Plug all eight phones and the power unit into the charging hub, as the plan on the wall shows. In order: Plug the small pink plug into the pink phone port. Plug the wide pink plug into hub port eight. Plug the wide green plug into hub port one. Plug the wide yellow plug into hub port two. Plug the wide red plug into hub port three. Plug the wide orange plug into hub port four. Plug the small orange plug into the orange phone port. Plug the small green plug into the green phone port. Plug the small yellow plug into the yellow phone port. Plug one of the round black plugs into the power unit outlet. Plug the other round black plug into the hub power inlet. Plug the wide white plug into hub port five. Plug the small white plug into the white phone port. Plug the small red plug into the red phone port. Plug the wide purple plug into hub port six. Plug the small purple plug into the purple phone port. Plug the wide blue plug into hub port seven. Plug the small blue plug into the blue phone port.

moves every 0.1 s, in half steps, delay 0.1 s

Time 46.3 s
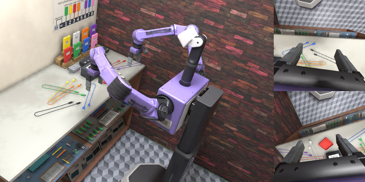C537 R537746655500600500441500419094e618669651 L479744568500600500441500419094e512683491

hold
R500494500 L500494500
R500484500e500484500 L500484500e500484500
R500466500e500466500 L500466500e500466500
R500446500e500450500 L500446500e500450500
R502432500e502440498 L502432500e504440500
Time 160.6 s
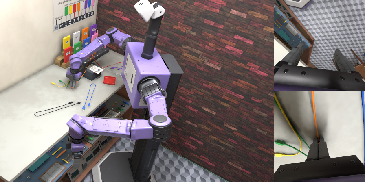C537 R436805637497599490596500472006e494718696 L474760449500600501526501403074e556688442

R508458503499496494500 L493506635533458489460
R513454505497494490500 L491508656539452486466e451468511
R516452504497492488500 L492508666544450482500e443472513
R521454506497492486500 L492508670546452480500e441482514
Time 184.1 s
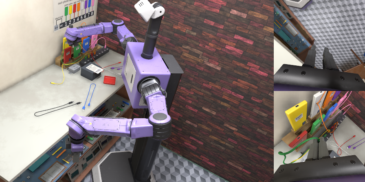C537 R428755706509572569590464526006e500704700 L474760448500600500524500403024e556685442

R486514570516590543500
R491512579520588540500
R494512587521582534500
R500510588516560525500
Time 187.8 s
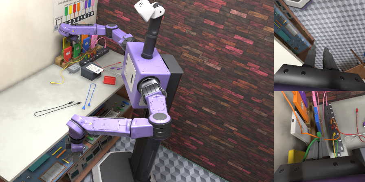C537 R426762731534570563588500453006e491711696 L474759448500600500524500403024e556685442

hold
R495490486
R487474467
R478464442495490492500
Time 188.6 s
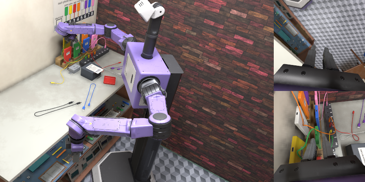C537 R423756720533570563592491462021e488710694 L474760448500600500524500403024e556685442

R490492439472428442500
R491496443472426440500
R491500443472424438500
R491504443472424438500
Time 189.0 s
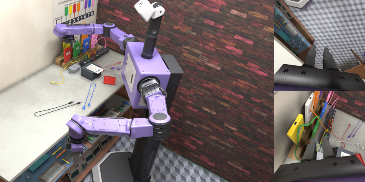C537 R421754710530570565592460500021e486708693 L474760448500600500524500403024e556685442

R491506443472424438500
R491508445472424438500
R491508445474424438500
R491510447474422438500
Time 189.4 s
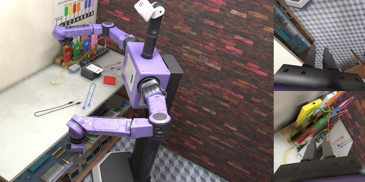C537 R419755701526570567565436541021e484707692 L474760448500600500524500403024e556685442

R491512447476422440500e485502489
R489514447476422440500
R489516447476422440500
R489518447476420440500
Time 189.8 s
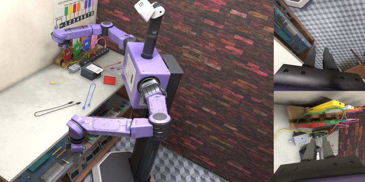C537 R418757692521571567518429568021e482706690 L474760448500600500524500403024e556685442

R489520447476420442500
R489520447476420442500
R489522447475418444500
R487522447475418446500
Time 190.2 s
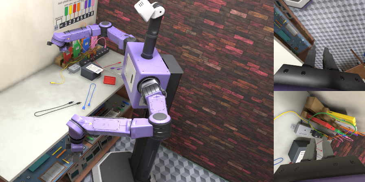C537 R416760684516573566465441573021e479706689 L474760448500600500524500403024e556685442

R487524447475416448500e491508493
R485526447475416450500
R485528447475414450500
R485528449476412454500
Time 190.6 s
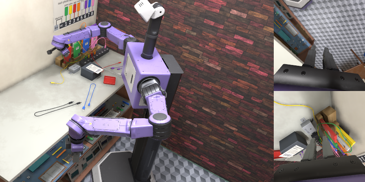C537 R414763676509578562422466553021e478707688 L474760448500600500524500403024e556686442

R485530449474412456500
R485530449474410460500
R485532449472410462500
R483534449473408466500
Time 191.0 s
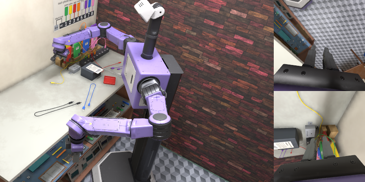C537 R411768668501585553401494512021e478707687 L474760448500600500524500403024e556686442

R483536449473408468500e506512503
R483538449473406472500e509514505
R481540450474404476500
R481542452474404480500
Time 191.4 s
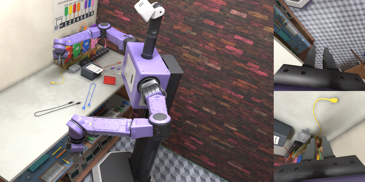C537 R409773660494592539408510463021e478708688 L474759448500600500524500403024e556686442

R479542452474404482500
R480544454477402486500
R480548454479402490500
R480552456480402496500
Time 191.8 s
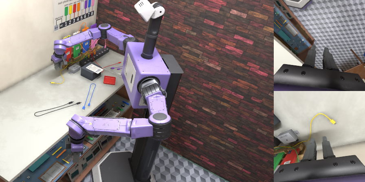C537 R406780652488597522440511421021e479710688 L474760448500600500524500403024e556685442

R480556458482402498500e502520498
R482558463486418501500
R483562469490442501500
R488552479494468503500
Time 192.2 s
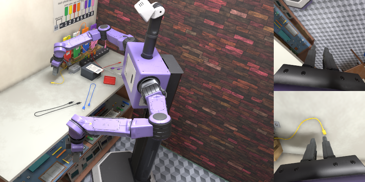C537 R403789645484599505488503401021e479712688 L474760448500600500524500403024e556685442

R493534489
hold
hold
hold
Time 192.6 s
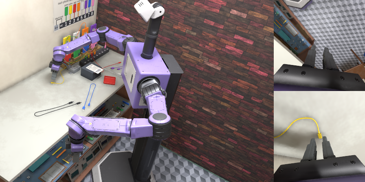C537 R401795643483599500502500400021e478715686 L474760448500600500524500403024e556685442

R500500500500500500500
hold
R500516498501500492500
R500540496500502482500
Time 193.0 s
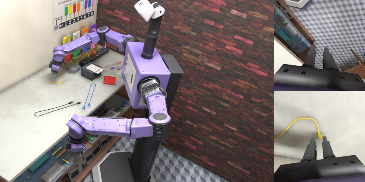C537 R401795643483599500502500400021e478715686 L474760448500600500524500403024e556685442

R500556496500502478500
R500558498
R500544498
R502530500
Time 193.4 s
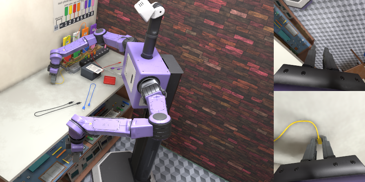C537 R401803642493600500501500400021e474718681 L474760448500600500524500403024e556685442

R502518500
hold
hold
R500500500500500500479
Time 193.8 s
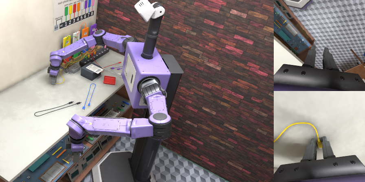C537 R401806642493600500501500400021e473719680 L474759448500600500524500403024e556685442

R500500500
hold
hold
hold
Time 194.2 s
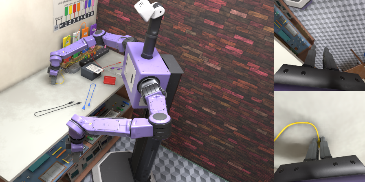C537 R401806642493600500501500400012e473719680 L474760448500600500524500403024e556685442

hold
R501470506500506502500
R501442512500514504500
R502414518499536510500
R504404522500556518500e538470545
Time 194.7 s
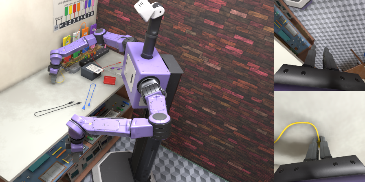C537 R401801643492600500497500400012e474718681 L474760448500600500524500403024e556685442

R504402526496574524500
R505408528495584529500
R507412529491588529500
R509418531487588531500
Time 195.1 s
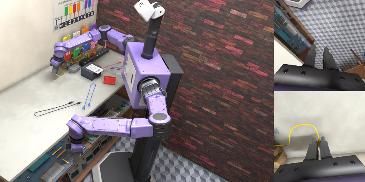C537 R402786647480598504460495408012e480713688 L474760448500600500524500403024e556686442

R509420533483588532500
R511424535481586534500
R514426537477586534500
R516430541475586534500
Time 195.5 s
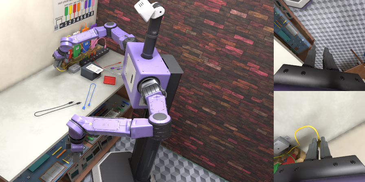C537 R403774652466594509425478437012e488708695 L474760448500600500524500403024e556686442

R516434545471586535500
R518436546469584537500
R519438548467582537500
R521438550466582539500
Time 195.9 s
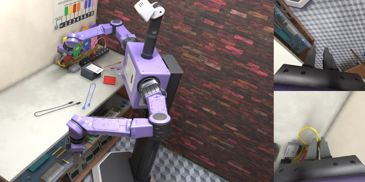C537 R406764659453587513412456481012e498704700 L474760448500600500524500403024e556686442

R521440552462580540500
R523442554460578542500e572472515
R523444556458576544500
R526446560458574544500
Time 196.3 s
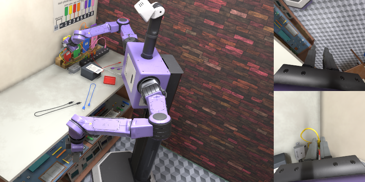C537 R409754667442579519426439528012e509700703 L474760448500600500524500403024e556686442

R526448564456572546500
R527450568454570549500
R527452572451568551500
R525454576451566553500
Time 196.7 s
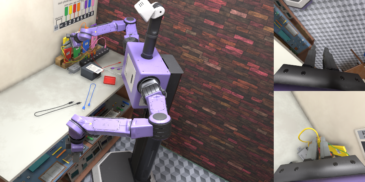C537 R413746677432569526460436566012e521697705 L474760448500600500524500403024e556685442

R524454584449564557500
R521456592449560559500e582512492
R518460605450558561500
R513466615450554563500
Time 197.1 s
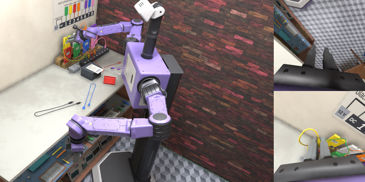C537 R417739691424555534505452588012e534698705 L474760448500600500524500403024e556686442

R502478626450548565500
R489496634452544565500
R464524632461532554500
R443550622472522539500
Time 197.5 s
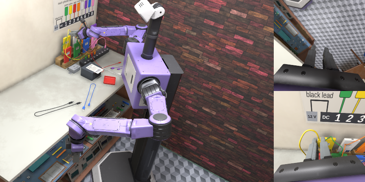C537 R417736710418538543540485590012e543705703 L474760448500600500524500403024e556686442

R433556595484512524500
R434548567
R453530537
hold
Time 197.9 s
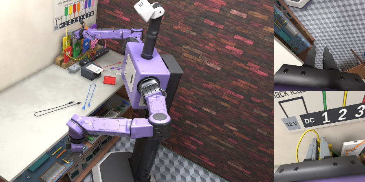C537 R407743725416531545547500588012e537712704 L474759448500600500524500403024e556686442

R490504505
hold
hold
hold
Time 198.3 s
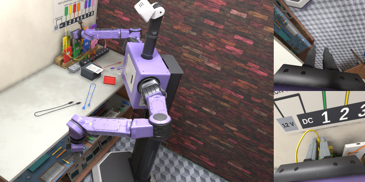C537 R405744726416530545548499588012e533713704 L474760448500600500524500403024e556686442

hold
hold
R498502500498502500500
R496508500
R496514500
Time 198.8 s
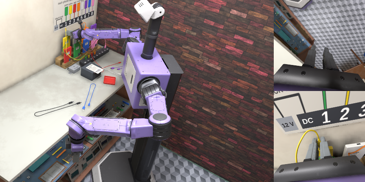C537 R405745726416531546548500588012e533713704 L474760448500600500524500403024e556686442

R498516500
R500518500500500498500
R500518500
R500522500
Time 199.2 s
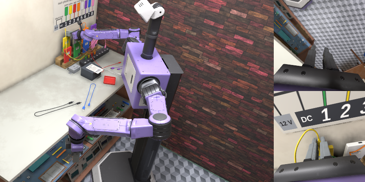C537 R404746727417531546548500588012e532713704 L474760448500600500524500403024e556686442

R500528502e494496501
R498534502
R496538504
hold
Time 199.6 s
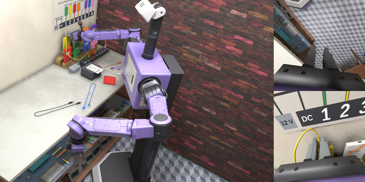C537 R405746726416529546548500588012e532713704 L475760447500600500524500403024e556686442

hold
R494530505
R496520504
R496518504
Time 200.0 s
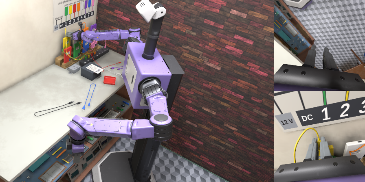C537 R405747726416528547548500587012e532713704 L475760447500600500524500403024e556685442

hold
hold
hold
R498504502
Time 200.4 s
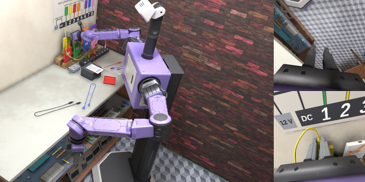C537 R404747726416530546548500588012e532713704 L475760447500600500524500403024e556686442

R498494502
R498492502
hold
R500492500
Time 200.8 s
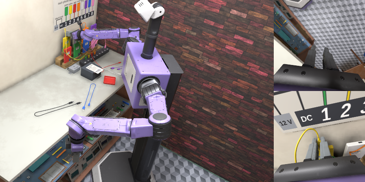C537 R404746727417532546548500588012e532712704 L474760448500600500524500403024e556686442

hold
hold
hold
hold
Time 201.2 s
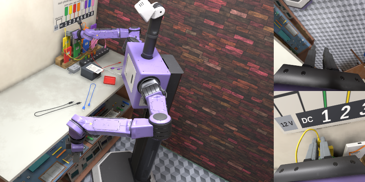C537 R404746726417532546548500588012e532712704 L474759448500600500524500403024e556685442

hold
hold
R504500498
R506500497
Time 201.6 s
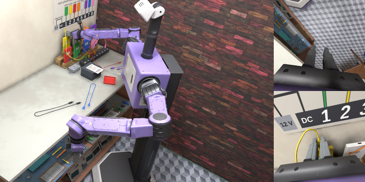C537 R404746727417532546548500588012e532712704 L474759448500600500524500403024e556685442

R504506498
R502510498
R502514500
R500518500
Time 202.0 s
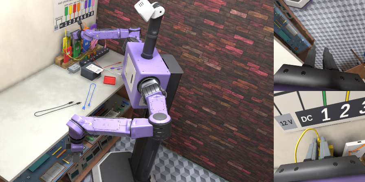C537 R405746726417532546548500588012e533712704 L474759448500600500524500403024e556685442

R500520500
R500526500
R500530502
R498536502
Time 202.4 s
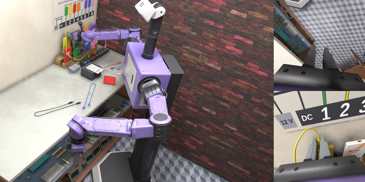C537 R405747726416529546548500588012e532713704 L475760447500600500524500403024e556685442

hold
hold
R496528504
R496520504
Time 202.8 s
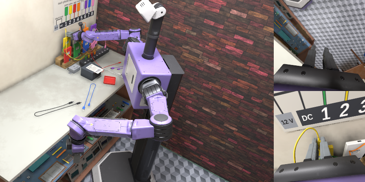C537 R405747726416528547548500587012e532714704 L475760447500600500524500403024e556685442

R496518504
hold
hold
hold
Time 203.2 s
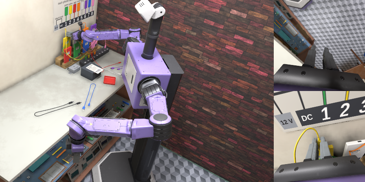C537 R405747726416530546548500588012e532713704 L475760447500600500524500403024e556686442

R502510502503500506500
R504504500510500517500
R506504499515500527500
R506502499515500529500
R504504498510500519500
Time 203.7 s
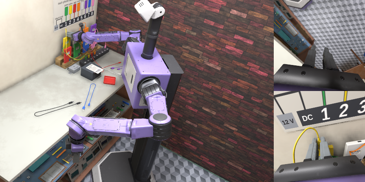C537 R405747726414521547548500588012e534718703 L474760447500600500524500403024e556686442

hold
R500508498
R500512498
R500518500
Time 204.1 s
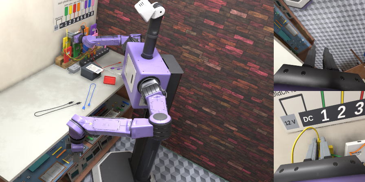C537 R406746726413511548548500587012e536723701 L474759448500600500524500403024e556685442

R500524500
R500528500
R498534500
hold
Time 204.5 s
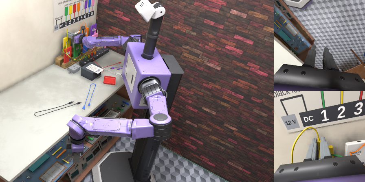C537 R406746725413508548549500587012e536724701 L475760447500600500524500403024e556685442

hold
R496526502495498492500
R496518502
R496516502
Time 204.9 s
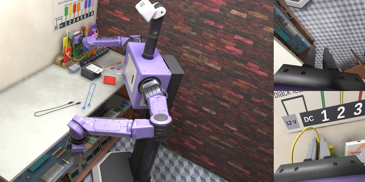C537 R406746725413507549549500587012e535725701 L475760447500600500524500403024e556685442

hold
hold
hold
hold
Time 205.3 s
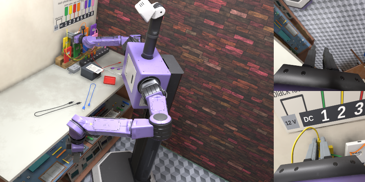C537 R406746726413509548548500588012e536724701 L475760447500600500524500403024e556686442

R498504500
R498494500
R496490502
R494488505
hold
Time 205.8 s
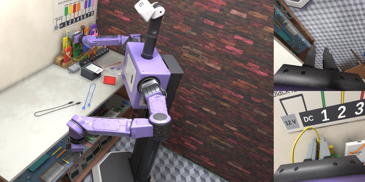C537 R406746726413511548548500588012e536723701 L474760448500600500524500403024e556686442

R498494502
hold
hold
hold
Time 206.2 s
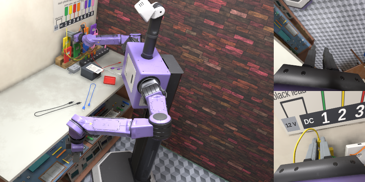C537 R405745726413511548548500588012e535722702 L474759448500600500524500403024e556685442

hold
hold
R500506498
R500512498500500502500
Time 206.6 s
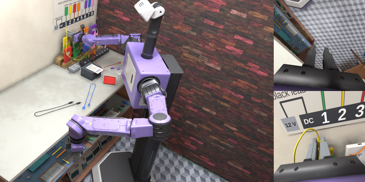C537 R405745726413511548548500588012e535722702 L474759448500600500524500403024e556685442

R498518500
R500520500
R500520500
R500524500e496500500
